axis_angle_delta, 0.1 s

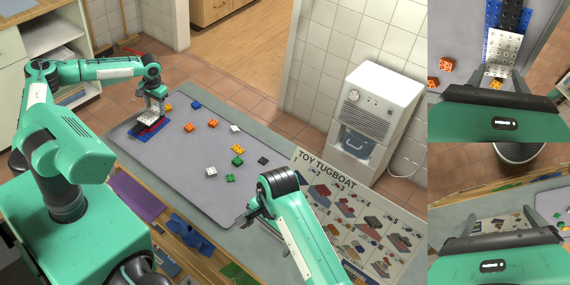R 405 -276 255, 0 0 -100, 0 100 0, 110. L 620 480 69, 0 -1 -100, -20 98 -1, 63. Base. Camera -74 -566 1158, 49 50 -72, 72 -69 1

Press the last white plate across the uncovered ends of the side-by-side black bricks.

right position: 0.0 0.0 0.0; rotation: 1.00 0.04 0.03 0.1
left position: 0.0 0.0 -0.2; gripper: 5.0
base: 0.0 0.0 0.0
